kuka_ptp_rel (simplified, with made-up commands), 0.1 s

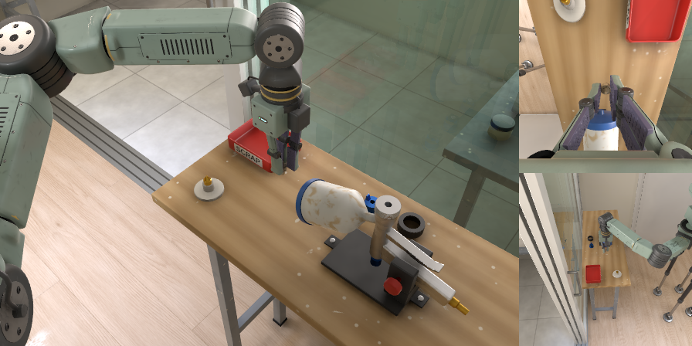R joints -41 109 85 99 70 92 -142, 718 -96 115, 0 0 -100, 99 -12 0, 13. Torso joints 599. Base. Camera 219 -448 714, 54 44 -72, 59 -80 -5

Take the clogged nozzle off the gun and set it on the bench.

PTP_REL {A1 -0.30, A2 -1.10, A3 1.48, A4 0.88, A5 1.37, A6 -1.45, A7 -0.14}
GRIP(0.0)
